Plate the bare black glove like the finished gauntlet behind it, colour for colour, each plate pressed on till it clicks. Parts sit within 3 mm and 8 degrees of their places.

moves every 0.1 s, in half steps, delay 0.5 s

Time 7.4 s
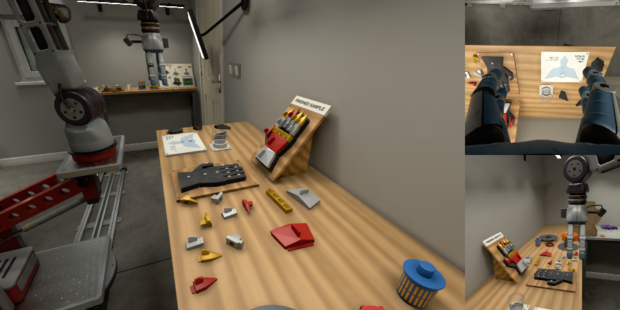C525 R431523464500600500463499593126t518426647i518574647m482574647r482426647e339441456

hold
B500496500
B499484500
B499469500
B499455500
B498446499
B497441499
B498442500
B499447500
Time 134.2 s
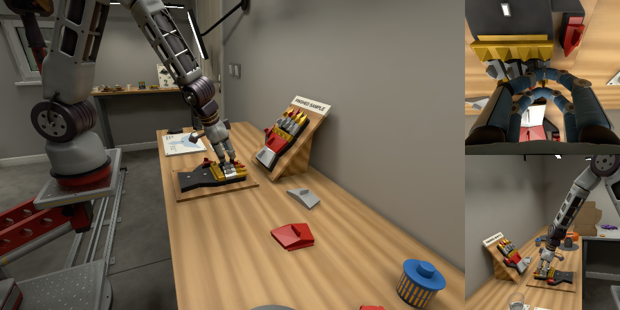C525 R496585428532593516463497593000t519496644i518510644m482504645r482495645e421450417

R500500500
R500498500
R500498500
R500496500
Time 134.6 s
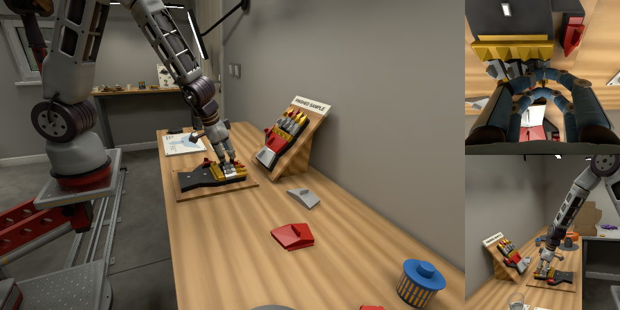C525 R496585428531594516463496593000t519496644i518511645m482504645r482495645e421450417

hold
hold
hold
R500496500
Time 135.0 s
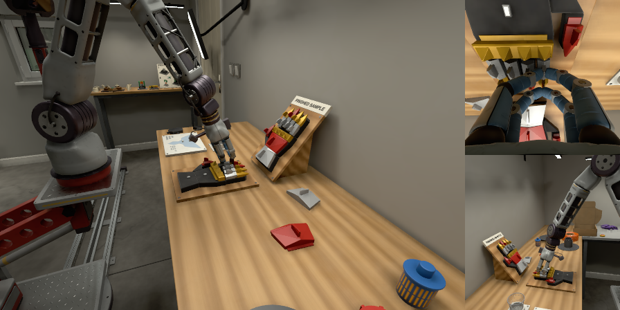C525 R496585428531594516464496593000t519495645i518510645m482504645r482495645e420450417

R500494500
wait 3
Rt500515492i500477488m500477487r500523487
Rt499500500i500499500m500499500r500501500
Rt500499500i500501500m500500499r500499500
Rm500500499
Rt500499499i500500499m500500499r500500499
Ri500500499
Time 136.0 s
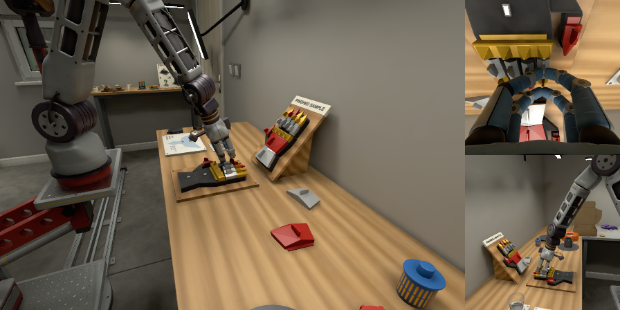C525 R496584429531594516463497593000t519495645i518510645m482504645r482495645e420450417

Rt500497500i500503500m500502500r500498500
Ri500503500
Ri500502500m500502500r500498500
R500500500t500498501i500501500m500504500r500497500
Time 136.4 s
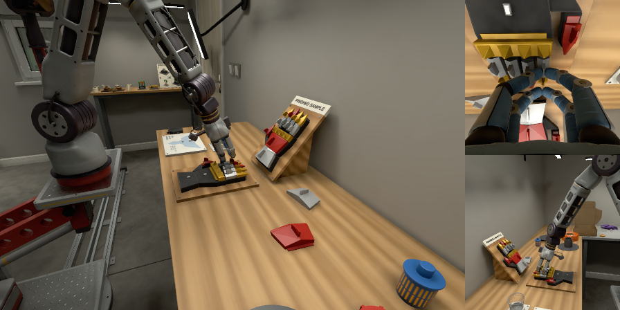C525 R496584429531594516464497593003t519493645i518512646m482507646r482492646e419450417

R502488498500502500500t500495501i500503501m500507501r500494501
R504464496500504500500t500494501m500507501r500494501
R511456481500512500500i500502501
R523470458500522500500
R541486429500536502500
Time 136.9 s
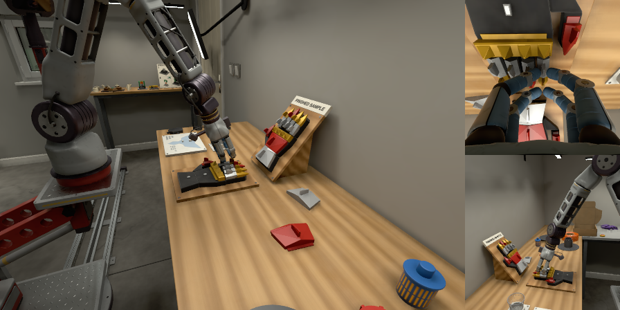C525 R496584429531594516464497593008t519490645i518514645m482508646r482490646e419450417

R555494404498548504500m500501500
R564500389498560504500
R566502383498570504500
R565502379498576504500
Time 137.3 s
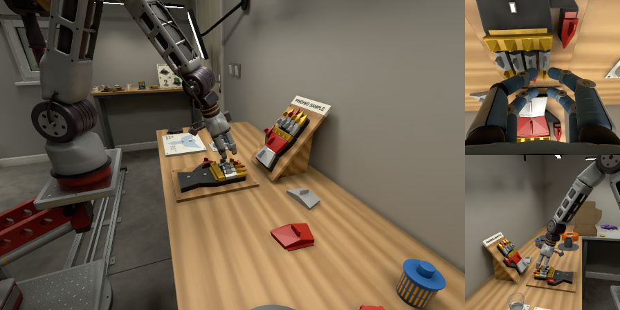C525 R497577426532594514470497595016t519484646i518517647m482515647r482484647e415448416

R565500379498580504500
R565500379498580504500
R565500379500580502500
R563502379500578502500
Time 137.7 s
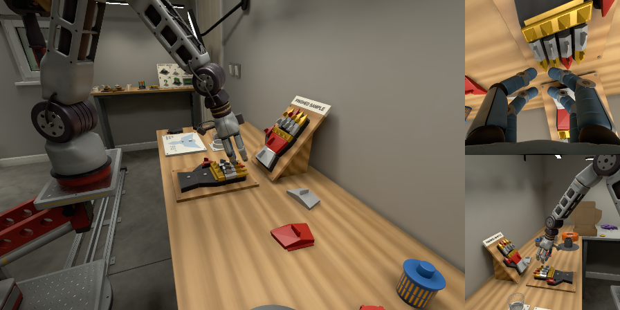C525 R509576405532595501507497600017t519484646i518517647m482516647r482484647e423452410

R562502381500574504500
R556506392500562504500
R547514406500550502500
R533526433500536500500
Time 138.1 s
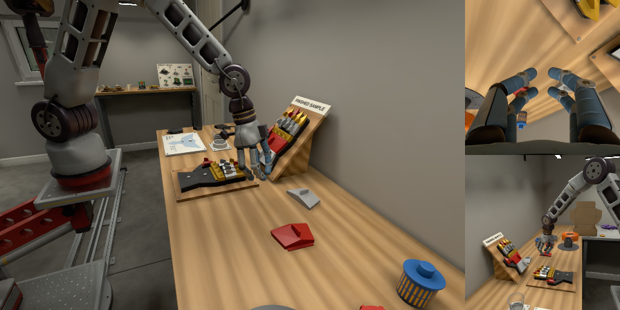C525 R523576378524596484560498580017t519484646i518517647m482517647r482484647e436460402

R519538464500524500500
R507534487500512498500
R502520498500504498500
hold
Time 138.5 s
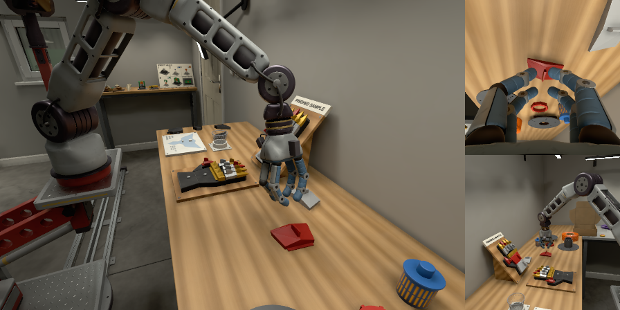C525 R535577354511597476591500541017t519484646i518517647m482517647r482484647e449474392

R502502500500500500500
R500500500
R500500500
hold
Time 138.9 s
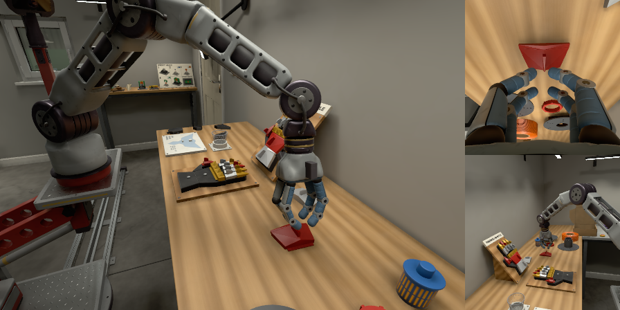C525 R538584347507597475596500526017t519484646i518517647m482517647r482484647e454481389

hold
hold
R504506502
R508512501
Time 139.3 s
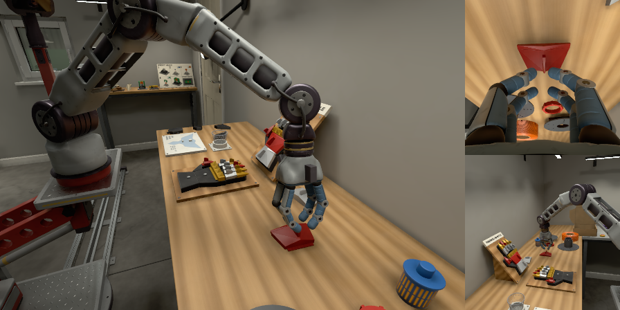C525 R538584347507597475596500526017t519484646i518517647m482517647r482484647e454481389

R506520502500498500500
R502522500
R500524500
R500522500t500501500i500498500m500498500r500502500
R500516500t500504500i500495500m500495500r500505500
R500510500i500495500m500495500r500505500
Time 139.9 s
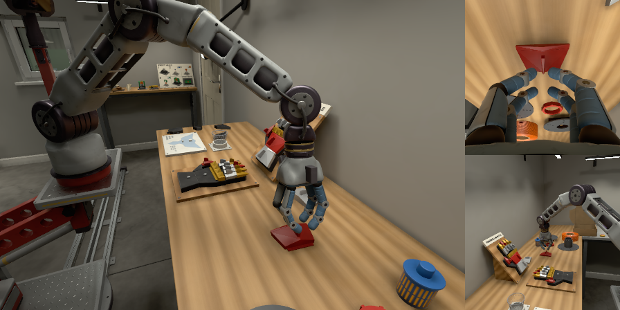C525 R539585347507597475596500526017t519484646i518517647m482517647r482484647e455482389

Rt500504500i500495500m500495500r500505500
R500502500t499504501i500495500m500495500r500506500
Rt499504501i500495500m500495500r500505500
Rt500505500i500495500m500495500r500506500
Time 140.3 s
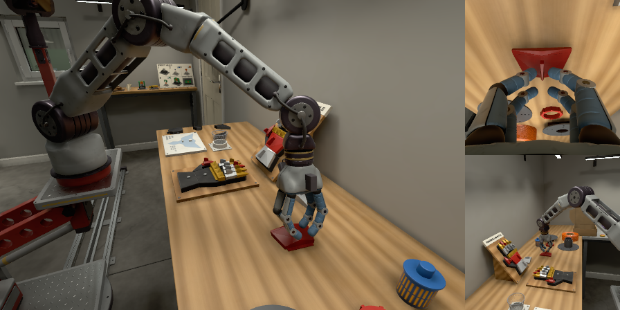C525 R539590347507597475596500527016t519485646i518516647m482516647r482485647e456484388

Rt500508496i500488495m500489495r500511495
Rt500524485i500465477m500467478r500533477
Rt500537471i500451454m500453456r500547455
Rt500540466i500448446m500451448r500549447
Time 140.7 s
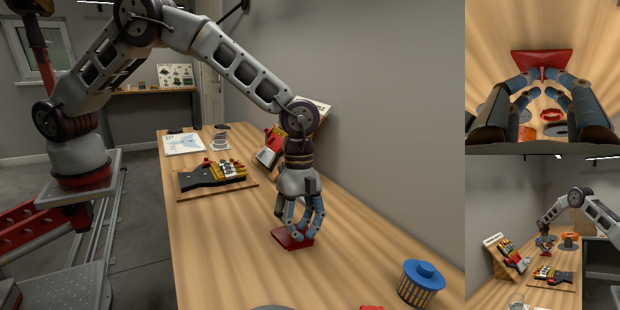C525 R539591347507597475596500527005t518490647i518510647m482510647r482491647e456484388

R498486500500504500500t500539468i500448447m500451449r500549449
R496462502500508500500m500451450
R487440511500516500500
R470428528500528500500
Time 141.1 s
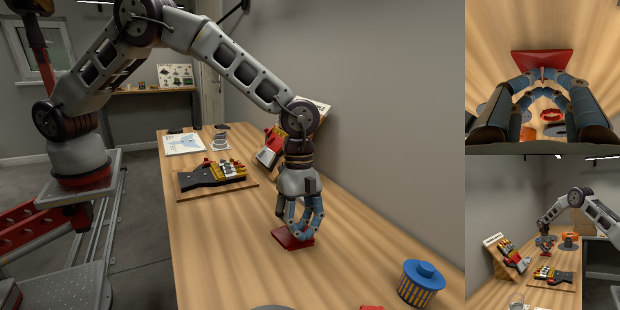C525 R539591347507597475596500527000t518493646i518508646m482506645r482496645e456484388

R447438550500540500500
R425458572500550500500
R410480587500558500500
R402492591502564500500
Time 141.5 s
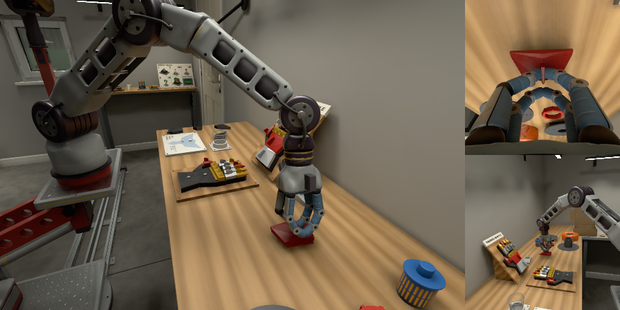C525 R539586347506597475597500523000t518494645i518508646m482505645r482496645e454481389

R403500593502566502500
R403502595502568502500
R403502597500570500500t500537470
R403500597500568500500
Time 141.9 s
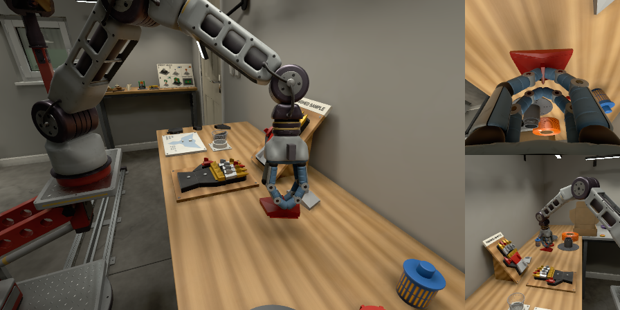C525 R526575359499597474600499492000t518494645i518508646m482505645r482496645e445468398

R405500597502564500500
R405500597502560500500
R414500590502552502500
R427500577502542502500
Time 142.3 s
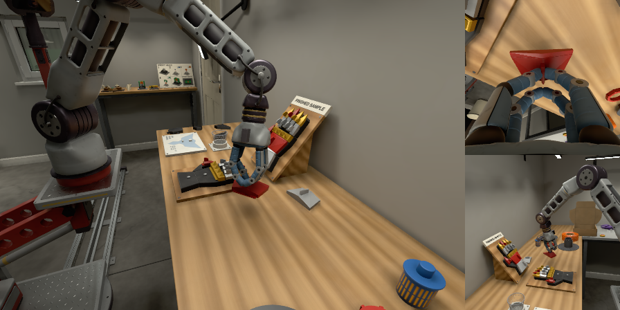C525 R505575379487597478584499446000t518494645i518508646m482505645r482496645e435459407

R446508556502530500500
R468520534502518500500
R487522515502508502500
R494514506502504502500
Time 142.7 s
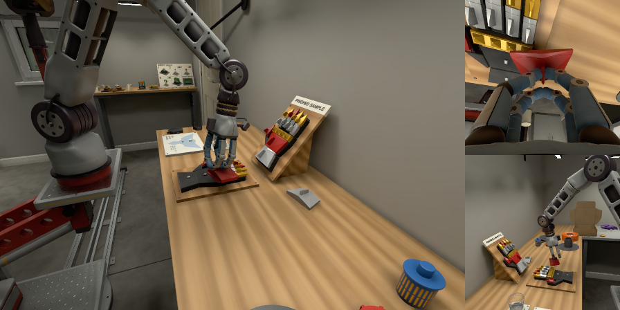C525 R484575400479597485552498414000t518494645i518508646m482505645r482496645e424452414

R498504502
Ri500448446
hold
hold
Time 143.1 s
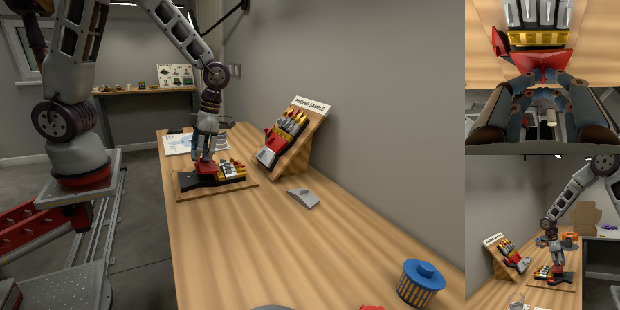C525 R474577411477597490535499406000t518494645i518508646m482505645r482496645e422451416

hold
hold
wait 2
R500500498
hold
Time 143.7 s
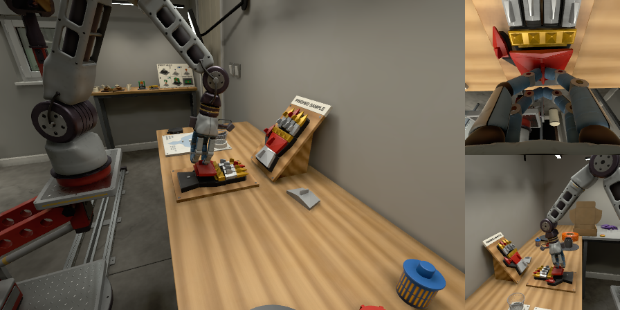C525 R474578411476597491534500406000t518494645i518508646m482505645r482496645e422451416

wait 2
R500508502494500498500
R502516502488498497500
R502516502490498497500
R500510502
R500506502
R502506502
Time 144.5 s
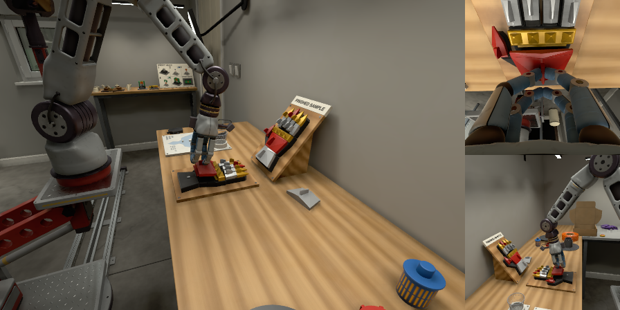C525 R474579411476597491534499406000t518494645i518508646m482505645r482496645e422451416

R502506500
R500508500
R500508500
R500508500t500537471i500448445
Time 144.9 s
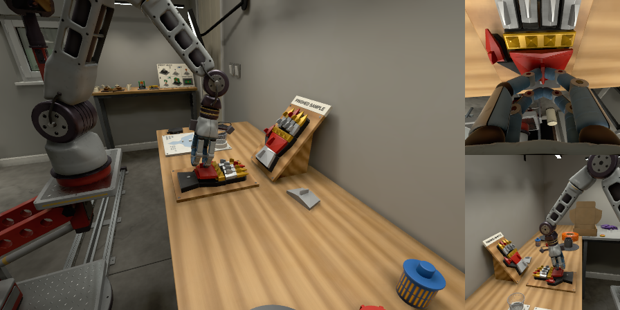C525 R474582411478596485534493406000t518494645i518508646m482505645r482496645e424452418

hold
R500502500
hold
hold
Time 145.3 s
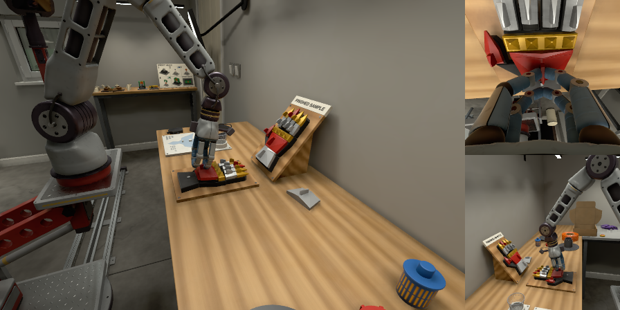C525 R474583411478596485534493406000t518494645i518508646m482505645r482496645e425453418

R500512500
R498520498
R496528498t500538469i500448449
R496534496
R498534496
R498536496
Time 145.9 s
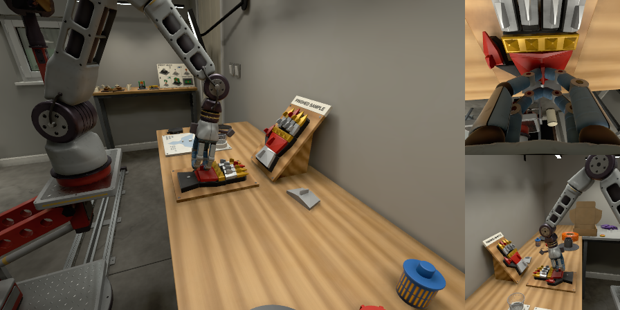C525 R474584411478596485534493406000t518494645i518508646m482505645r482496645e426453418

hold
hold
R500524498
R500514498
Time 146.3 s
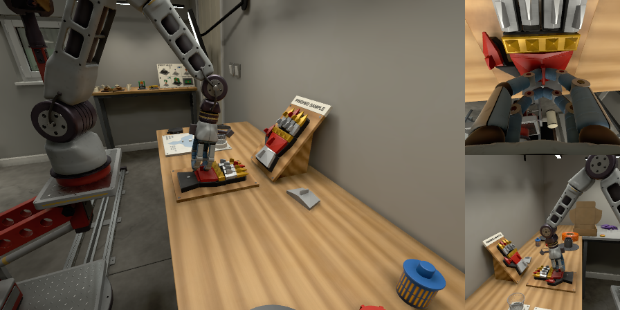C525 R474585411480597485534493406000t518495644i518509645m482505645r482496645e425453418

R500506498
R502500498
R502498500
R502496500
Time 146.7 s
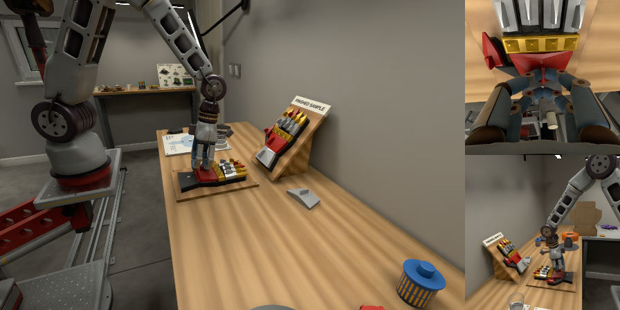C525 R474585411481597485534493406000t518494643i518509644m482505645r482496645e425452418

hold
R502494500
hold
hold
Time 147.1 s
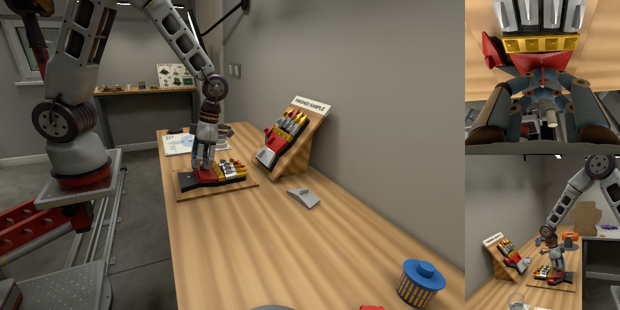C525 R474584411478597485534493406000t518494644i518509645m482505645r482496645e426453418

Rt500530479i500456466m500459466r500541465
Rt500511494i500482491m500483491r500517491
Rt500499500i500499500m500499500r500501500
Ri500501500m500500499r500499500
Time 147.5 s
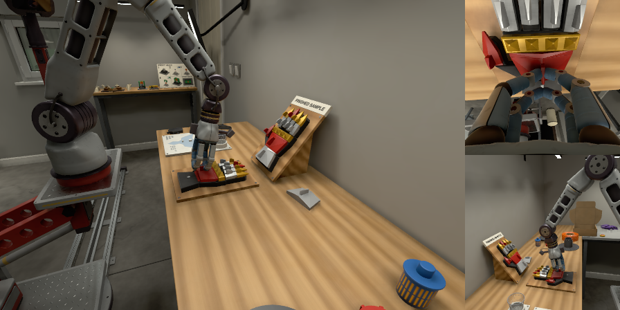C525 R474584411478596485534493406000t518494644i518509645m482505645r482496645e426453418

R500498500t500500499m500500499
Ri500500499m500500499
Rt500500499i500500499r500500499
hold
R500496500i500501499m500500499r500499500
R502476500t500495501i500504500m500505501r500495501
